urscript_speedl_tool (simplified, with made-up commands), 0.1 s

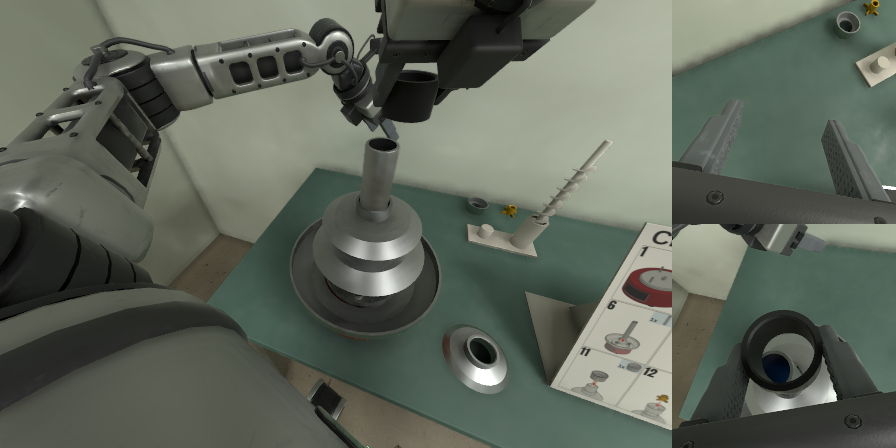R 78 68 266, -8 71 70, 99 0 11, 53. L 107 213 516, 56 76 33, 50 0 -86, 64. Base. Head 35 45. Camera 494, 0 71 71, 100 0 0

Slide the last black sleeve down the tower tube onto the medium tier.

right: speedl(in_tool([-0.049, -0.031, 0.056, 0.11, 0.03, -0.08]), a=5)
right: rq_move(154)
left: speedl(in_tool([0.000, 0.000, 0.000, 0.00, 0.00, 0.00]), a=5)
left: rq_move(107)
set_base([0.000, 0.000, 0.00])
set_head([0.00, 0.00])
